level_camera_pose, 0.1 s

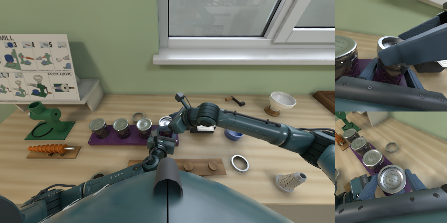R -2 439 346, -61 69 39, 54 0 84, 72. L -3 502 349, 23 29 93, 97 1 -24, 65. Base. Head 0 47. Camera 563, 0 73 68, 100 0 0
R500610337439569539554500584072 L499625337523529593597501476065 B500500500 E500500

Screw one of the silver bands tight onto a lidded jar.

R500611336439569539554500584062 L499625337523529593597501476055 E501500
